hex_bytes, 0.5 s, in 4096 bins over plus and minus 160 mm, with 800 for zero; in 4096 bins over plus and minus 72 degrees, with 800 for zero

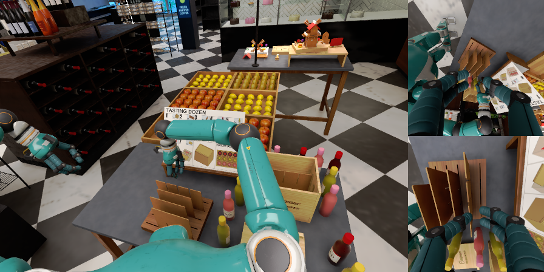R -191 665 611, 1 100 0, 36 0 93, 12, tips 0 -15 145, 12 14 146, -12 14 146. L -502 475 513, 49 87 7, -12 -1 99, 26, tips 0 22 146, 12 -21 147, -12 -21 147. Base. Camera 902, -7 61 79, 99 11 0

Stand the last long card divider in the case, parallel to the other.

96C7498FE808803802E7A800800800800800800800800800800800800800800800CB5800800800800800800800800800800800800
